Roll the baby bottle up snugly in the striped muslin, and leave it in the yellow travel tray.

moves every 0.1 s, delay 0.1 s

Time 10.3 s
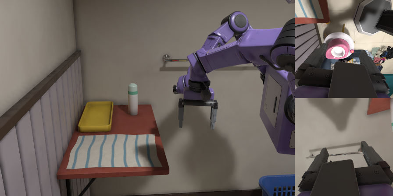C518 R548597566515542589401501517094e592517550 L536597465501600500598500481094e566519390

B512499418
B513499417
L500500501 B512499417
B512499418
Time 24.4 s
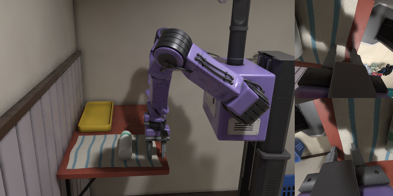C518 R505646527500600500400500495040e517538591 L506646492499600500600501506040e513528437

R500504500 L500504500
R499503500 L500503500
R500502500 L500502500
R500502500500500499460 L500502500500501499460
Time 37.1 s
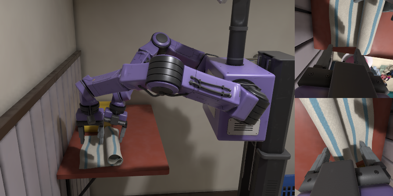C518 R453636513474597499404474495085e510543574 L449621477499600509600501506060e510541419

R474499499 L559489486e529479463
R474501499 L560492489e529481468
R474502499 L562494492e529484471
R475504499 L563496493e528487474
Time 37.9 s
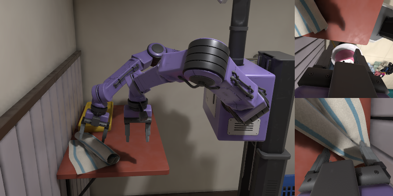C518 R434637509475597499403475495085e506556564 L492616471499600509600501505060e531530399

R489516490 L513500499
R495516498
hold
hold
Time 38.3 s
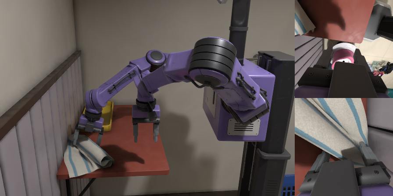C518 R431642506474597499403474495085e505561559 L495616471499600509600500505060e532530398

R501499500500500501490
R501499499500500500490
R500500500500500500490
R500500500500500500477
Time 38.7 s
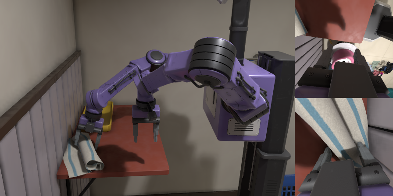C518 R431642506474597499404474495065e505560559 L495616471500600509600500505060e532530398

hold
hold
hold
R500500500500500500494
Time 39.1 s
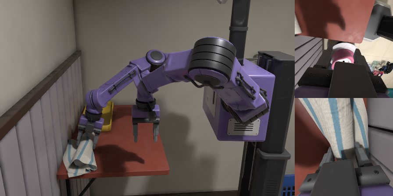C518 R431642506474597499404474495056e505560559 L495616471500600509600500505060e532530398

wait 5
R500490502
R500480505
R500473508
R501473511
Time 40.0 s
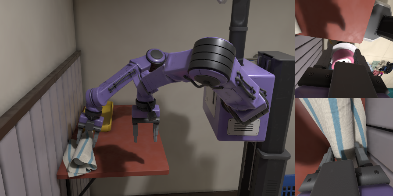C518 R431638507474596499404474495056e505557561 L495616471500600509600500505060e532530398

R502475513
R502478514
R502486510
hold
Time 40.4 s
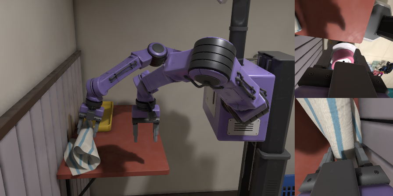C518 R432629512474596499404474495056e507551566 L495616471500600509600500505060e532530398

hold
R500500500
hold
hold
R500499500499500500500
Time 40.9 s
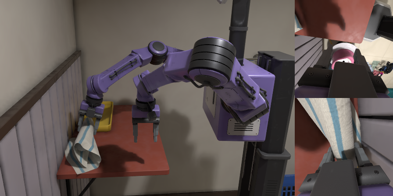C518 R432628512474597499404474495056e507551566 L495616471500600509600500505060e532530398

R502499500e499502505
R512500502
R524501504
R534502505
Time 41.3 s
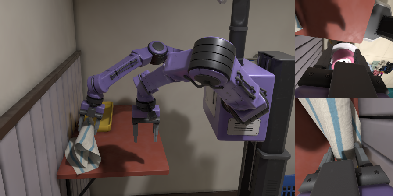C518 R434628513474597498404474495056e507549570 L495616471500600509600500505060e532530398

R538503504
R537507504
R535511503e506489512
R532516502e504494509
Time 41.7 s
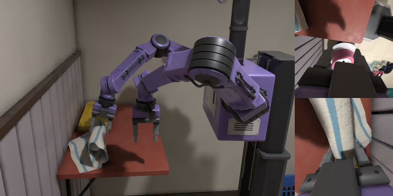C518 R447630514473596498404473495056e511542575 L495616471500600509600500505060e532530398

R530519501e502497504
R528519501e502497502
R527517502
R525515501
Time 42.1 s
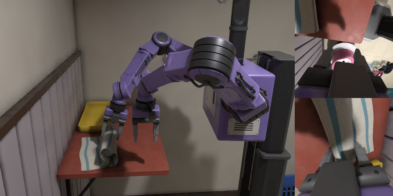C518 R458637515474596498404474495056e512540577 L495616471500600509600500505060e532530398

R522513501
R514508500
R507503501
hold
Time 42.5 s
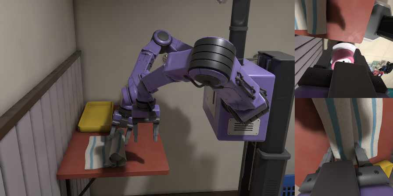C518 R465641515474596498404474495056e512539576 L495616471500600509600500505060e532530398

hold
R500500500
R500500500500500500522 L499500501500500500463
R500501500 L492500503
